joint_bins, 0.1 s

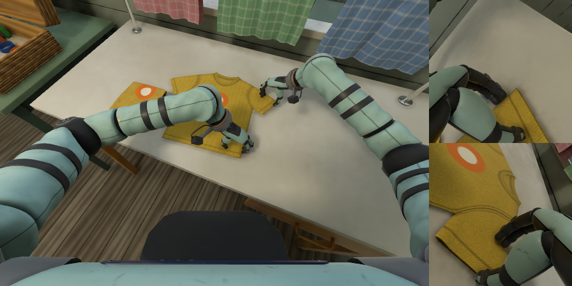R joints 46 45 -32 87 82 -72 12, 577 -202 857, 0 0 -100, 76 65 0, 44, tips 13 11 105, 18 68 105, 4 68 105. L joints 61 27 -62 100 97 -74 -7, 376 -65 853, 0 0 -100, 21 98 0, 44, tips 13 -11 104, 18 -67 105, 4 -68 105. Torso joints 243. Base. Head 0 54. Camera 129 -1 1350, 47 0 -88, 0 -100 0

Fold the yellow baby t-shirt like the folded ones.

128 128 128 128 128 128 128 139 128 128 128 128 128 128 128 128 128 128 128 128 128 128 128 127 138 128 128 128 128 128 128 128 128 128 128 128 128 128 128 128
